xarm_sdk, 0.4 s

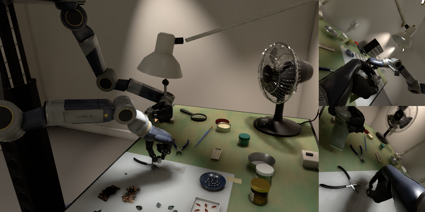R 515 21 62, 0 0 -100, 63 78 0, 5, tips 15 32 124, 16 60 125, 7 44 66, -10 42 59, -22 41 53. L 419 176 153, -37 -93 5, -93 37 1, 27, tips 14 -24 125, 24 -66 125, 7 -66 125, -10 -43 56, -22 -42 51. Camera 811 -621 518, -38 85 -35, 92 40 -4
right.set_servo_cartesian([514.5, 21.4, 61.9, 179.7, 0.1, 141.0])
right.set_gripper_position(42)
right.move_thumb(14.8, 32.1, 124.1)
right.move_index(15.5, 59.9, 125.5)
right.move_middle(6.6, 43.7, 66.2)
right.move_ring(-10.3, 41.5, 58.7)
right.move_little(-21.6, 40.9, 53.2)
left.set_servo_cartesian([418.6, 176.0, 153.0, 6.5, -87.3, 61.6])
left.set_gripper_position(241)
left.move_thumb(14.4, -24.1, 124.8)
left.move_index(23.9, -66.2, 125.0)
left.move_middle(6.6, -66.4, 125.1)
left.move_ring(-9.8, -42.7, 55.6)
left.move_little(-21.7, -41.8, 50.9)

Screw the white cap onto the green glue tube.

right.set_servo_cartesian([477.9, 61.5, 127.1, 179.8, 0.1, 127.1])
right.set_gripper_position(0)
right.move_thumb(16.0, 40.1, 122.2)
right.move_index(16.6, 51.8, 123.4)
right.move_middle(6.6, 44.7, 64.6)
right.move_ring(-10.4, 42.6, 58.0)
right.move_little(-20.8, 40.7, 52.5)
left.set_servo_cartesian([418.5, 176.1, 153.2, 6.2, -87.3, 61.9])
left.set_gripper_position(112)
left.move_thumb(14.6, -33.2, 123.2)
left.move_index(22.9, -63.3, 124.4)
left.move_middle(6.3, -61.4, 123.5)
left.move_ring(-10.0, -42.2, 56.1)
left.move_little(-20.9, -41.0, 51.6)
